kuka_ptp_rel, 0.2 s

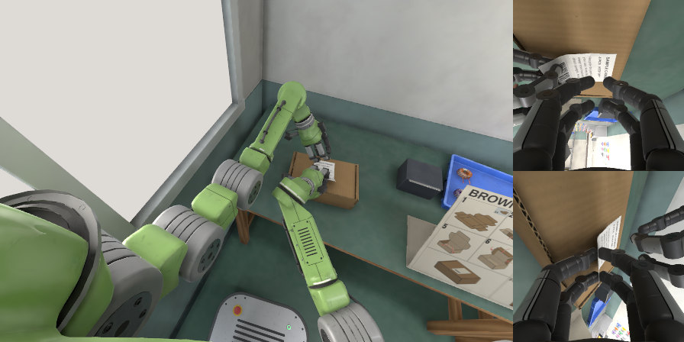R joints -34 -20 55 73 -20 -93 70, 572 -87 880, 73 -38 -57, 61 0 79, 0, tips 18 -6 145, 18 6 146, -18 6 146, -18 -5 146. L joints -13 41 23 42 74 -119 -120, 646 -80 917, -1 -56 -83, 100 -1 -1, 10, tips 18 13 147, 18 -13 147, -18 -13 146, -18 13 147. Torso joints 657. Base. Camera 105 19 1494, 57 16 -81, 26 -96 0

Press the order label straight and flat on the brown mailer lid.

L: PTP_REL {A1 -0.63, A2 1.44, A3 -3.16, A4 -1.27, A5 -1.01, A6 4.46, A7 -3.62}
L: GRIP(10.3)
